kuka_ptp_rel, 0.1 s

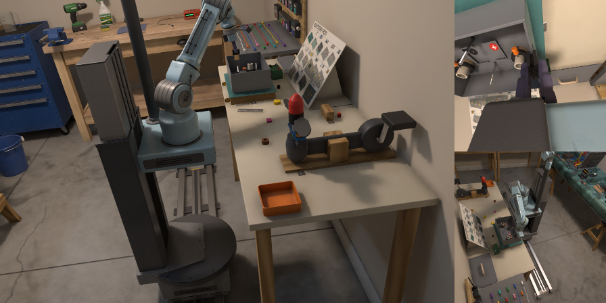R joints -45 46 37 75 -61 79 -114, 345 549 989, 17 0 -99, -1 100 0, 11. Torso joints 499. Base. Camera 214 -1300 1539, 1 85 -52, 99 -8 -11

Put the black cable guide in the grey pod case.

PTP_REL {A1 -0.03, A2 0.20, A3 -0.04, A4 0.22, A5 -0.04, A6 -0.41, A7 0.37}
GRIP(0.2)
